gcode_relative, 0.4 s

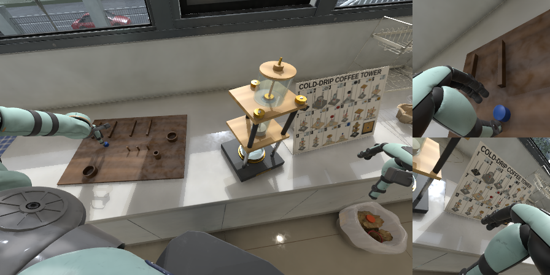R 398 -225 1054, 0 0 -100, 100 0 0, 81, tips 13 -10 103, 18 89 104, 3 90 105. L 356 669 835, 0 -1 -100, -50 -87 1, 36, tips 13 -15 104, 20 -63 106, 6 -64 105. Base. Head 22 45. Camera 122 32 1383, 58 27 -77, 37 -93 -4

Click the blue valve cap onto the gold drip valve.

T2 G91 G1 X1.6 Y1.2 Z-28.9 A0.0 B0.0 C0.0 S36.9
